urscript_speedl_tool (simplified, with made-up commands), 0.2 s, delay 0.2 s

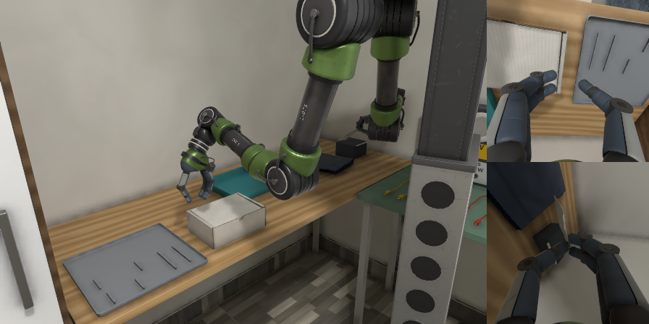R 535 464 1660, -44 50 74, -25 -86 43, 0, tips 0 -6 144, 12 8 146, -12 8 146. L -164 488 1030, -4 100 -3, -75 -5 -66, 33, tips 0 25 145, 12 -25 146, -12 -25 146. Base. Camera 653, -1 35 94, 100 3 0

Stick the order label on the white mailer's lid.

right: speedl(in_tool([0.237, 0.041, -0.004, -0.02, 0.35, -0.19]), a=5)
right: rq_move(255)
right: set_thumb([0.000, -0.006, 0.007])
right: set_index([0.000, -0.007, -0.002])
right: set_middle([0.000, 0.000, 0.000])
left: speedl(in_tool([0.000, 0.000, 0.000, 0.00, 0.00, 0.00]), a=5)
left: rq_move(188)
left: set_thumb([0.000, 0.000, 0.000])
left: set_index([0.000, 0.000, 0.000])
left: set_middle([0.000, 0.000, 0.000])
set_base([0.000, 0.000, 0.00])
